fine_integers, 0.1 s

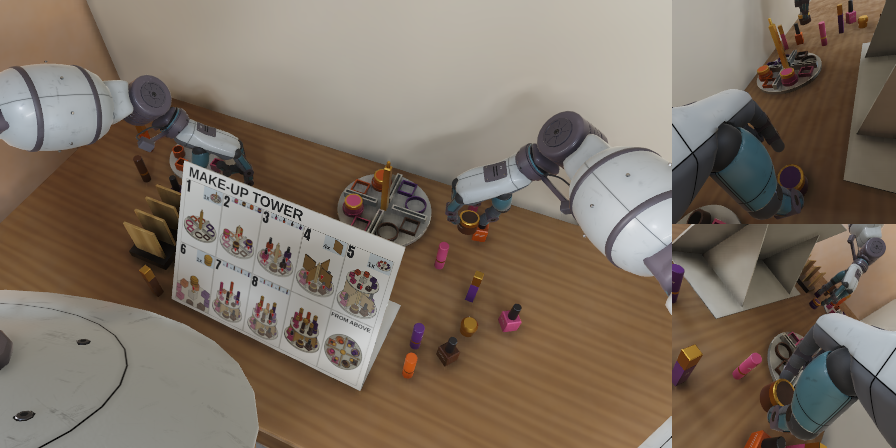R 798 -144 112, 12 7 -99, -33 94 3, 20, tips 21 28 153, 24 82 154, 9 56 78. L 711 366 64, -15 -14 -98, -58 82 -3, 37, tips 21 -19 153, 22 -97 154, 9 -55 93. Base. Camera 134 -163 923, 54 25 -80, 40 -91 -1
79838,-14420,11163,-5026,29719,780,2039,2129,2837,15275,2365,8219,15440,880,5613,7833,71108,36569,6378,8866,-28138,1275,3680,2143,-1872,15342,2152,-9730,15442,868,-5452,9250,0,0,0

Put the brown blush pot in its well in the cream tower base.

79176,-11281,10870,-7627,29297,989,513,2322,4598,14894,2576,6650,15004,882,5552,7888,71062,36572,6387,8856,-28155,1256,3693,2129,-1903,15342,2154,-9753,15444,870,-5460,9253,-5,4,1
